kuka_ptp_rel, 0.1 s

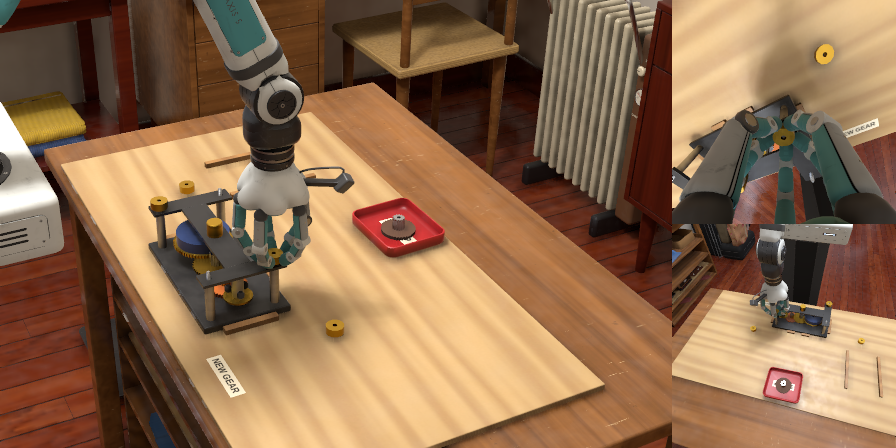R joints 3 31 125 0 24 168, 474 -23 866, 0 0 -100, -99 -14 0, 20, tips 0 -18 146, 15 -8 146, 10 15 145, -8 16 146, -17 -6 146. Torso joints 724. Base. Camera -70 -1248 1748, 39 75 -53, 89 -46 1

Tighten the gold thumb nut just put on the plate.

GRIP(5.1)
